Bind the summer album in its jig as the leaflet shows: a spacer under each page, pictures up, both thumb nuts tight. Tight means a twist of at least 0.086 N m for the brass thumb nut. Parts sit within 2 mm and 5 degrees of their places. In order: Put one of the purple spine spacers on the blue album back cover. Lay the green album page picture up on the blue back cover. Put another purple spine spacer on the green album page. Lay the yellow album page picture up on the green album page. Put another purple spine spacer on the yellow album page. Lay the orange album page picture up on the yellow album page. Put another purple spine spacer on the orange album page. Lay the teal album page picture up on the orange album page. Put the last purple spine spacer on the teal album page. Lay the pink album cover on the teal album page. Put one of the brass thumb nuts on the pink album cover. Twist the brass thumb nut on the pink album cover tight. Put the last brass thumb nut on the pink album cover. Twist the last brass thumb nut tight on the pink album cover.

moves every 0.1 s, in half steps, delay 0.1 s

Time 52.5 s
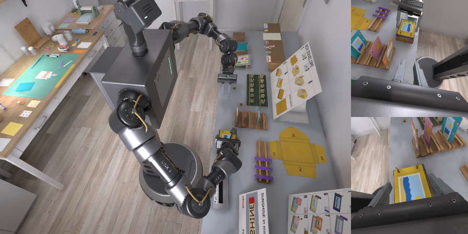C552 R544743398516564575598500480098e495687298 L548723456484564425402500521022e523660556

R531436474494500501500
R560460453489500502500
R581494437486500504500
R594516427484500505500
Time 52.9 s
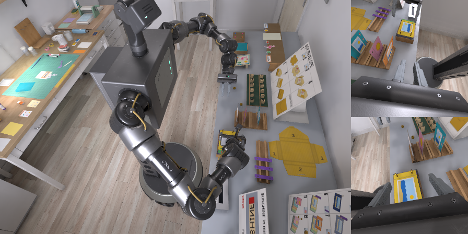C552 R551732393515568572598500479098e500678296 L548723456484564425402500521022e523660556

R592520425482500504500
R593518423481500503500
R590518425481498503500
R587518429483500503500
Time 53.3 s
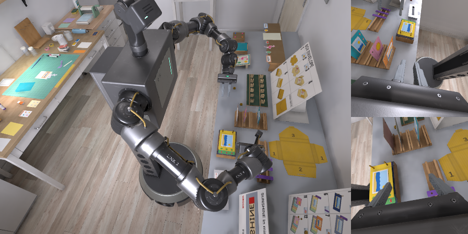C552 R570735378513576564598501480098e510670301 L548723456484564425402500521022e523660556

R581522437483500503500
R555526456
R530528476493500500500
R508522490
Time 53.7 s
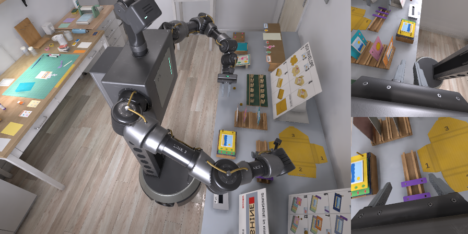C552 R586740366511582556598501480098e521662312 L548723456484564425402500521022e523660556

hold
hold
hold
hold
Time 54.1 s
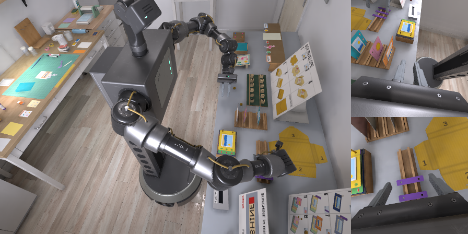C552 R587742364511583555598500480098e522662314 L548723456484564425402500521022e523660556

hold
R500508507 L513502494
R499518513 L529504489
R501528516 L555506482
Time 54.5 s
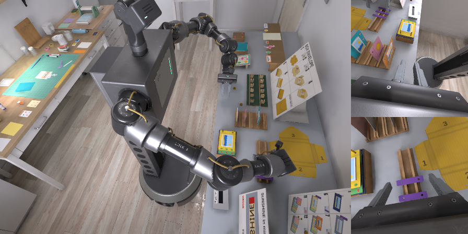C552 R587743365511583555598500480098e522663315 L549723456484564425402500521022e523660556

R501532513500502500500 L575510476
R501528509 L580516469
R499522503 L571526467
R500512500 L545536470
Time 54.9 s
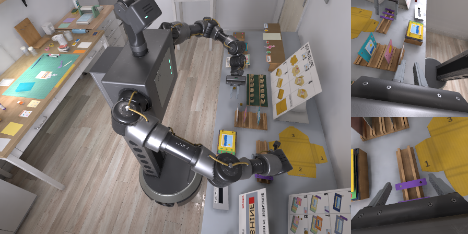C552 R587749368511583555598500479098e522666318 L562725452484564425402500521022e531664548

L516542476502498499500
L497536481
R498498501 L494524483
L497512488
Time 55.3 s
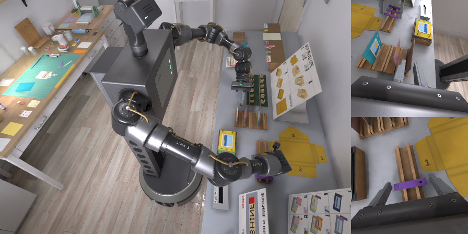C552 R587750368511583555598500479098e523667319 L567733446484564425402500521022e536669541

L499504494
hold
R500498500500500500483 L498500501500500500478
hold
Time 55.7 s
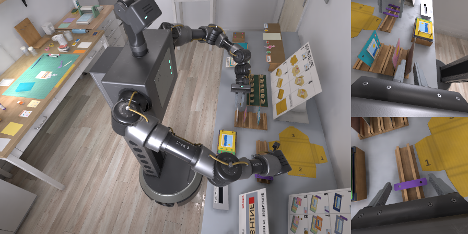C552 R587750368511583555598500479098e523667319 L567734445484564425402500521022e536670539

hold
hold
hold
R500500500500500500495
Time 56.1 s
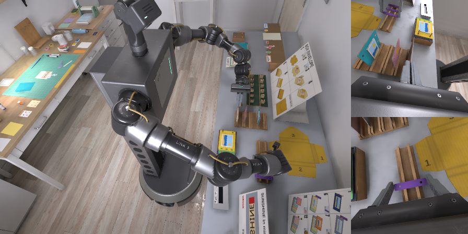C552 R587750368511583555598500479085e523667319 L567735445484564425402500520002e536670540

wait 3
R498484501 L500484500
R498466501 L500464500
R497436499 L500436500
R490420504 L499416498
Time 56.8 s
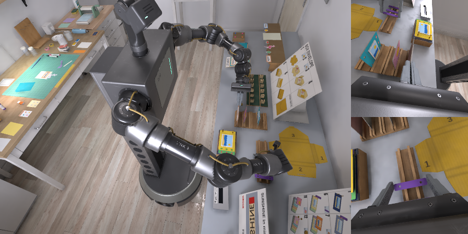C552 R587747368512583555598500479085e522665317 L567732445484564425402500521002e536668540

R468422525 L499398498499500503500
R442446546 L492398498501498509500
R423474562 L483428496502494529500
R415494568 L472468494504492547500
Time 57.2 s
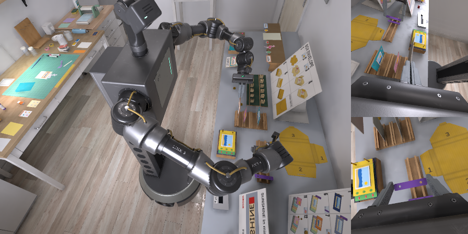C552 R581733372512583554598500479085e519661308 L567713445484564425402498519002e537660544

R413506571 L469500491504490559500
R413508569500498500500 L469512489505488561500
R413508571 L468516490504488563500
R412506570 L466516491505488561500
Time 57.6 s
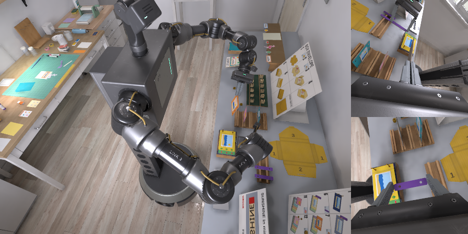C552 R564733386512583554598500479085e514667304 L561710443467557425408462512002e540661540

R421506562 L467514492504488559500
R434506553 L468514490504488559500
R459508540 L473512491506488558500
R481506526 L475512490505490553500
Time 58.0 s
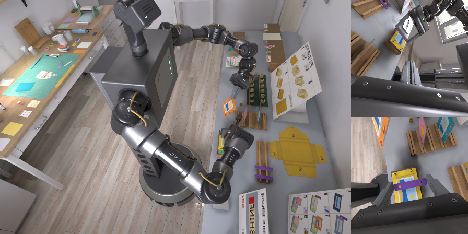C552 R548734398512583554598499480085e512673306 L554713441452541423432427504002e540668536

R493504511 L481508493504492540500
R498502504 L487506494503494527500
L493502497501496513500
L497500499
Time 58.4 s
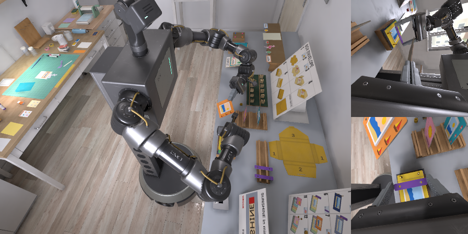C552 R545735402512583554598500480085e512675308 L550715440446528421456410498002e539673533

hold
hold
hold
R503500512
R506500525
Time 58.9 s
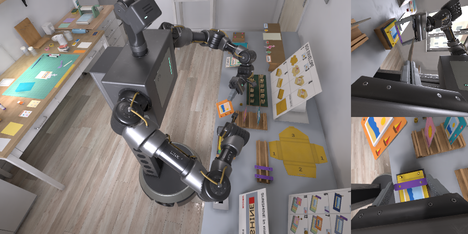C552 R545735402512583554598500480085e512675308 L550715440446527420458409497002e539674533

R510502534
R510502531
R507504522
R503504512
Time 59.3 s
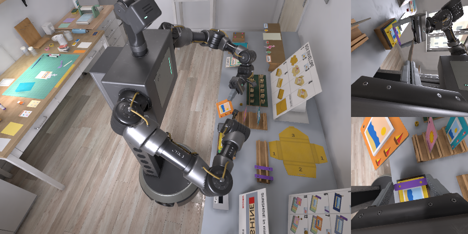C552 R547735407511583554598500480085e515675313 L550715440446527420458409497002e539674533

R499506503
R498508501
R500512500
R500514500501500502500
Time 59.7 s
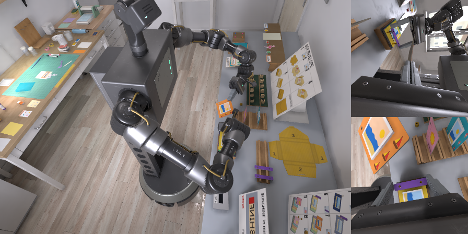C552 R547737409512583554598500480085e515676314 L550715440446527420458409497002e539674533

R500516500
R499518498
R499526498
R501522502
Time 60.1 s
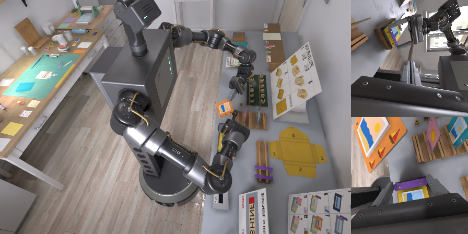C552 R547740409511583555598500480085e514678315 L550715440446527420458409497002e539674533

R500514500
R500504500499500498514
R499500498500500500513
hold
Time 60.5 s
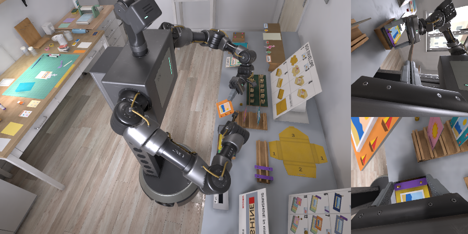C552 R547743409511583555598500480085e514679315 L550715440446527420458409498002e539674533

hold
hold
hold
R500486500
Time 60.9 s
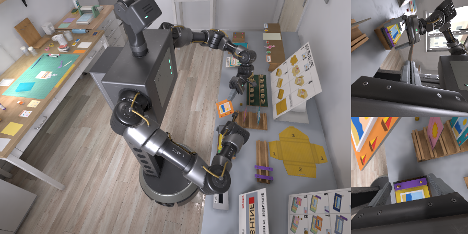C552 R547743409511583555598501480098e514679315 L550715440446527420458409497002e539674533

R500468500501500497500
R499444494503498493500
R496428482505492490500
R493424462511484479500
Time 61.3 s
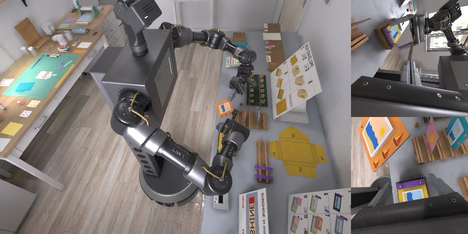C552 R547735408513582556598498481098e514677313 L550715440446527420458409498002e539674533

R489424445518478468500 L500500496
R485430434520474461500 L500500481
R485432434522472460500 L501500460
R485436439520474461500 L501500431
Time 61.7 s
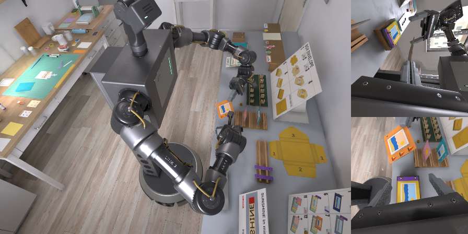C552 R545720397520571567597478494098e506672297 L550715438446527420458409498002e539674532

R488444446518476468500 L505500407
R491470463512484478500 L505500391
R496492479508490486500 L506500385
R497504492 L506500385
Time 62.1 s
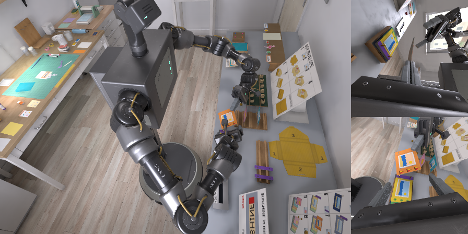C552 R542711388523560577591459504098e492669284 L551715419446527420458409498002e544678521

R501502497 L505500395
L504500420
L502498447
L500500474
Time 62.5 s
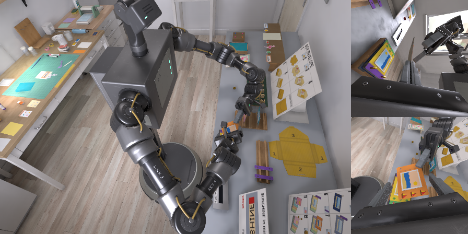C552 R543711387523558578590457505098e490670282 L552715399446527420458409498002e549681504

hold
L500500500
hold
hold
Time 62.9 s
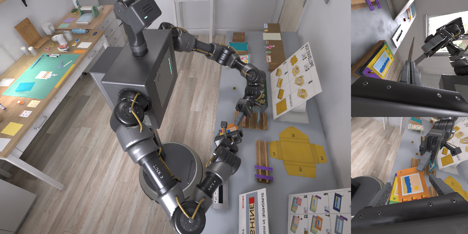C552 R542711387523558578590457505098e490670282 L552715397446527420458409497002e550682501

R505512511
R510524520501498502500
R513530520
R514528510
R508518505
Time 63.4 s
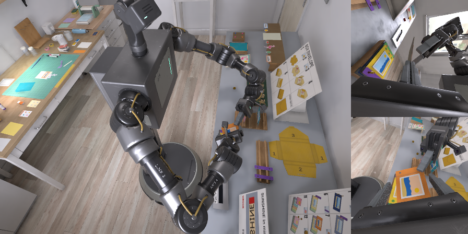C552 R544715390522558578591458506098e492673285 L552715397446527420458409497002e550682501

hold
hold
R500498500500500500483
hold
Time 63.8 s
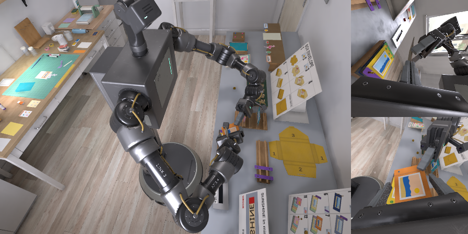C552 R545718390522558578591458506098e492674286 L552715397446527420458409497002e550682501

hold
hold
hold
hold
